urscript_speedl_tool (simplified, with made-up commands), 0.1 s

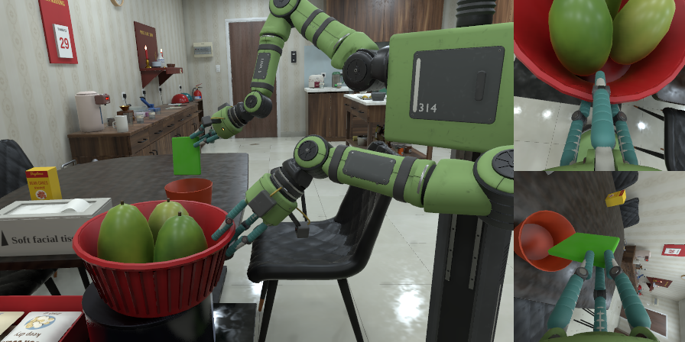R -189 199 1091, -83 46 33, -52 -84 -13, 19. L -68 307 620, -72 69 4, -41 -47 78, 29. Camera 454, -1 27 96, 100 4 0

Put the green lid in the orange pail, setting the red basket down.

right: speedl(in_tool([0.036, -0.066, 0.039, 0.01, -0.06, -0.02]), a=5)
right: rq_move(221)
left: speedl(in_tool([0.001, -0.005, 0.004, 0.00, 0.00, 0.00]), a=5)
left: rq_move(255)
